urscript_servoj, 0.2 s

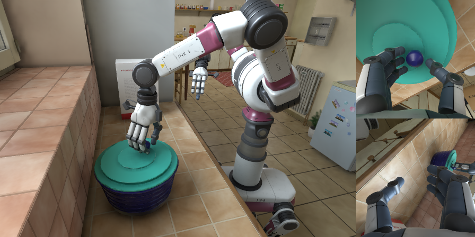R joints 151 42 42 142 132 12 159, 358 -23 201, 11 73 -67, 10 66 74, 47, tips 0 -33 145, 23 31 147, 0 31 147, -23 31 147. L joints 154 27 2 91 -32 -58 61, 548 411 182, 4 6 -100, -55 -83 -7, 43, tips 0 30 145, 23 -29 146, 0 -31 147, -23 -24 145. Torso joints 217. Camera 441 964 567, 1 -89 -46, -100 -3 2
servoj([2.6273, 0.7384, 0.7289, 2.4835, 2.2977, 0.2067, 2.7699]) # right
rq_move(160) # right
set_thumb([0.000, -0.033, 0.145]) # right
set_index([0.023, 0.031, 0.147]) # right
set_middle([0.000, 0.031, 0.147]) # right
set_ring([-0.023, 0.031, 0.147]) # right
servoj([2.6914, 0.4742, 0.0386, 1.5815, -0.5644, -1.0174, 1.0667]) # left
rq_move(168) # left
set_thumb([0.000, 0.030, 0.145]) # left
set_index([0.023, -0.029, 0.146]) # left
set_middle([0.000, -0.031, 0.147]) # left
set_ring([-0.023, -0.024, 0.145]) # left
set_torso([0.217])

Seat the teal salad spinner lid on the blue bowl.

rq_move(161) # right
set_middle([0.000, 0.031, 0.146]) # right
set_ring([-0.023, 0.032, 0.146]) # right
rq_move(166) # left
set_thumb([0.000, 0.031, 0.145]) # left
set_index([0.023, -0.030, 0.147]) # left
set_middle([0.000, -0.031, 0.146]) # left
set_ring([-0.023, -0.030, 0.146]) # left
